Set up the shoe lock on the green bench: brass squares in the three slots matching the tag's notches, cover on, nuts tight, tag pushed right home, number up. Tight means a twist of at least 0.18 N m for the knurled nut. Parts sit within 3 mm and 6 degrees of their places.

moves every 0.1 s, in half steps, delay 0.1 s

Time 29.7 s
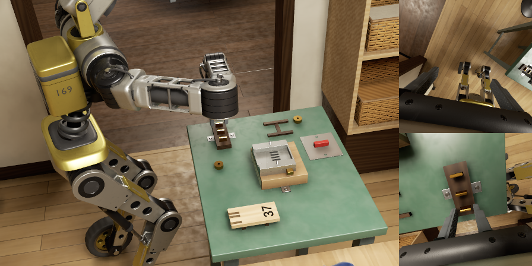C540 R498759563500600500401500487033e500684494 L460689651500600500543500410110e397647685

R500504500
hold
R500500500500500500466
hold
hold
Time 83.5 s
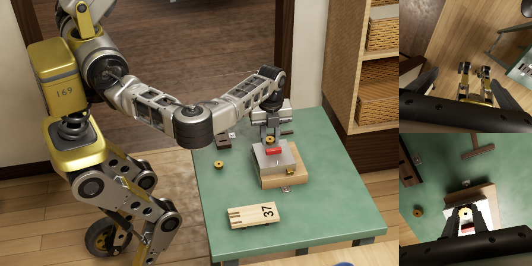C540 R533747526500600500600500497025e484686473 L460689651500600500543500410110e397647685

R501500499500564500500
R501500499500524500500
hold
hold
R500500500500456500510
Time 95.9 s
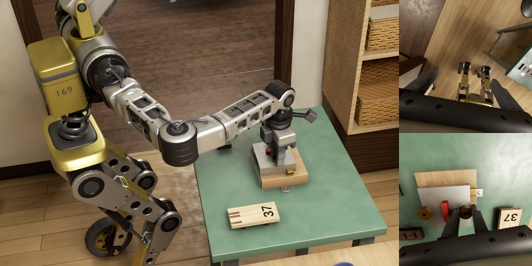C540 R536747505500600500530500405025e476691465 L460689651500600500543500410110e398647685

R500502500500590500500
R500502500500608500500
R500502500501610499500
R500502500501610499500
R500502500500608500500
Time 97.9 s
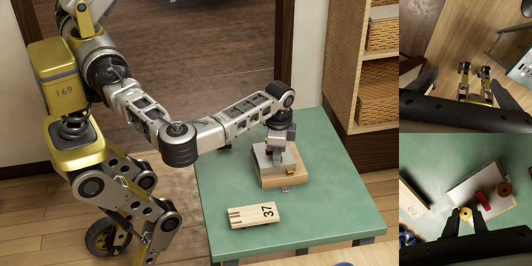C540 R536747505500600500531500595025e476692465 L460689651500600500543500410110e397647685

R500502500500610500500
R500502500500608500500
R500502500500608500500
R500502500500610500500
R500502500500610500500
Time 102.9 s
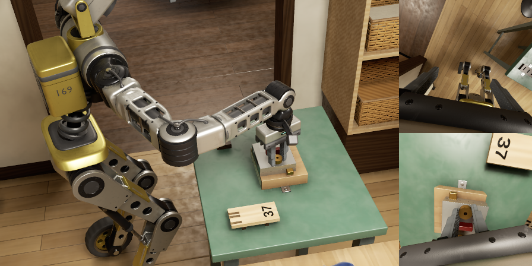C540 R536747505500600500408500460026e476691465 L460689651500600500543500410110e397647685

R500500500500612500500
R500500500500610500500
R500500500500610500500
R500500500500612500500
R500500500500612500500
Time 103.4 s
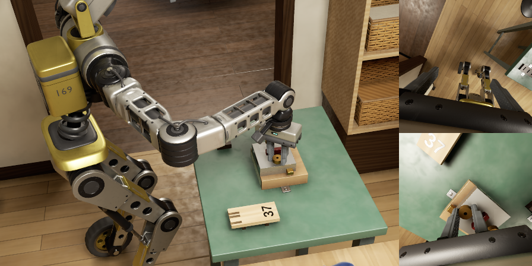C540 R536747505500600500419500558026e476691465 L460689651500600500543500410110e397647685

R500500500500610500500
R500500500500610500500
R500500500500612500500
R500500500500612500500e500494500 Le499500499
R500500500500610500500
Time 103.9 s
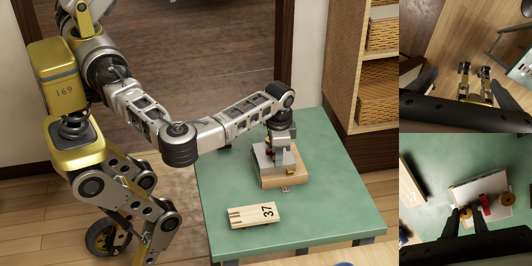C540 R536747505500600500508500600026e476692465 L460689651500600500543500410110e397647685

R500500500500610500500
R500500500500612500500
R500500500500612500500
R500500500500610500500
R500500500500610500500
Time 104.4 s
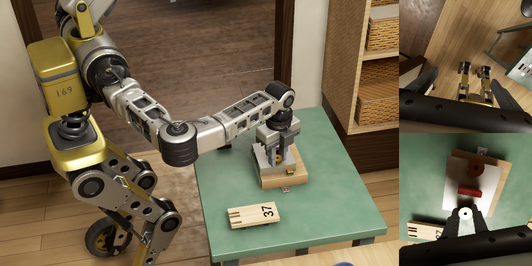C540 R536747505500600500590500545026e476691465 L460689651500600500543500410110e397647685

R500500500500610500500
R500500500500612500500
R500500500500604500500
R500500500500566500500
hold
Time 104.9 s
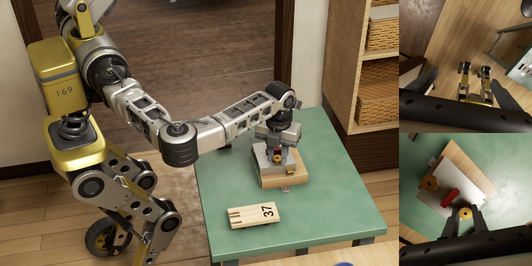C540 R536747505500600500586500448026e476692465 L460689651500600500543500410110e397647685

hold
R500500500500500500500
R500500500500492500510
R500500500500454500507
R500500500500414500500
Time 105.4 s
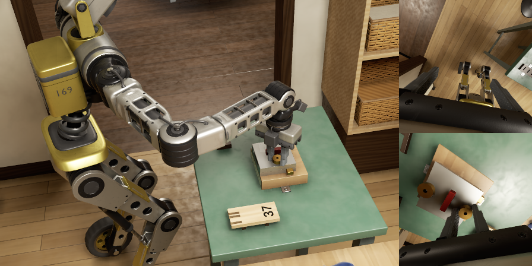C540 R536747505500600500581500441036e476692465 L460689651500600500543500410110e397647685

R500500500500394500500
R500500500500390500500
R500500500500388500500
R500500500500388500500
R500500500500390500500
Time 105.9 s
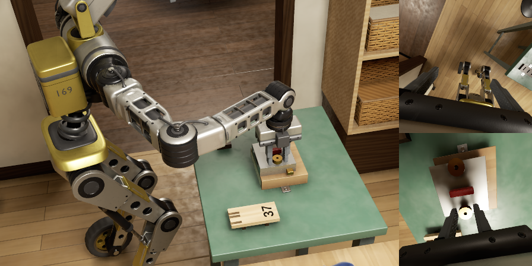C540 R536747505500600500596500529033e476692465 L460689651500600500543500410110e397647685

R500500500500390500500
R500500500500390500500
R500500500500388500500
R500500500500388500500
R500500500500390500500
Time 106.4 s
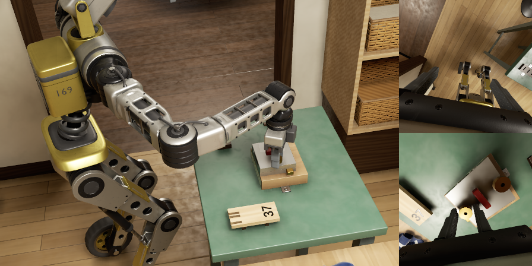C540 R536747505500600500525500597033e476692465 L460689651500600500543500410110e397647685

R500500500500390500500
R500500500500390500500e500494500
R500500500500390500500
R500502500500388500500
R500502500501388501500
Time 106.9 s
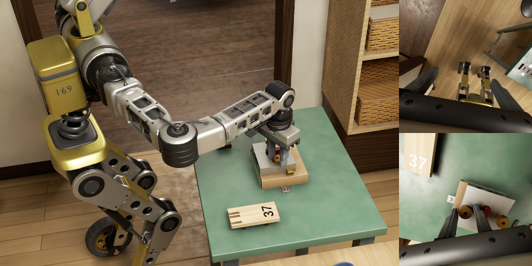C540 R536747505500600500430500571033e476692465 L460689651500600500543500410110e397646685

R500500500501390501500
R500498500500390500500
R500498500500388500500
R500500500500388500500
R500500500500390500500
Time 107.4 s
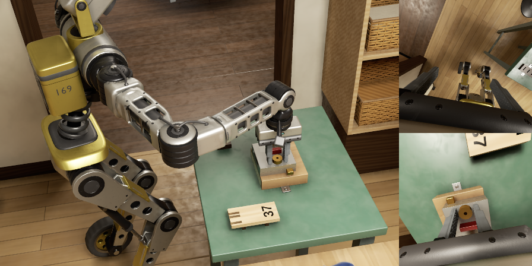C540 R536747505500600500403500476033e476692465 L460689651500600500543500410110e397646685

R500500500500390500500
R500500500500390500500
R500500500500390500500
R500500500500388500500
R500500500500388500500
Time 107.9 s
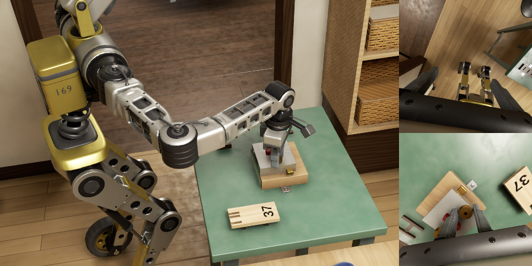C540 R536747505500600500470500405033e476692465 L460689651500600500543500410110e397646685

R500500500500404500467
R500500500500482500500e500492500 Le499500499
R500500500500564500500
R500500500500604500500
R500500500500610500500
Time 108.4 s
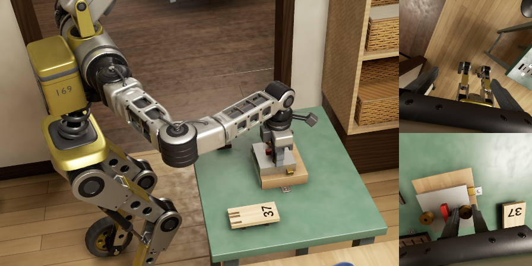C540 R536747505500600500507500400025e476692465 L460689651500600500543500410110e397646685

R500500500500610500500
R500500500500610500500
R500500500500612500500
R500500500500612500500
R500500500500612500500
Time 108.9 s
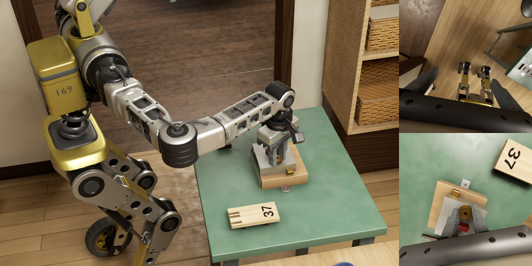C540 R536747505500600500418500442025e476692465 L460689651500600500543500410110e397646685

R500500500500610500500
R500500500500610500500
R500500500500612500500
R500500500500612500500
R500500500500612500500
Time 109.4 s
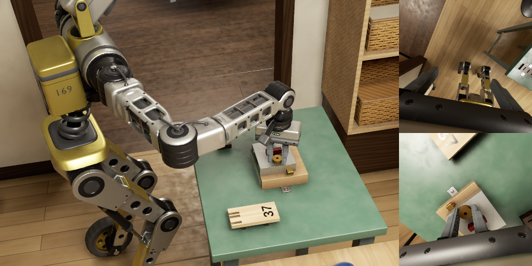C540 R536747505500600500409500541025e476692465 L460689651500600500543500410110e397646685

R500500500500610500500
R500500500500610500500
R500500500500612500500e500494500 Le499500499
R500500500500612500500
R500500500500612500500
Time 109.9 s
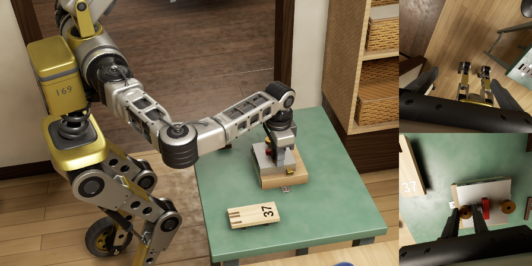C540 R536747505500600500488500599025e476692465 L460689651500600500543500410110e397646685

R500500500500610500500
R500500500500610500500
R500500500500612500500
R500500500500612500500
R500500500500610500500
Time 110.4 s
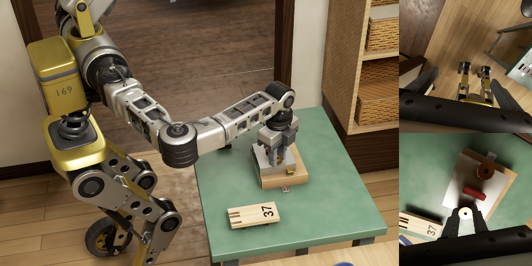C540 R536747505500600500579500562025e476692465 L460689651500600500543500410110e397646684

R500500500500610500500
R500500500500612500500
R500500500500612500500
R500500500500604500500
R500500500500566500500
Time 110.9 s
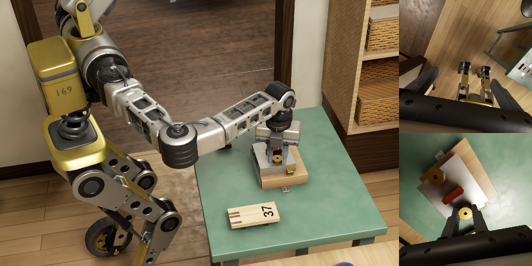C540 R536747505500600500593500464025e476692465 L460689651500600500543500410110e397646684

hold
R500500500500504500500
hold
hold
R500500500500454500510
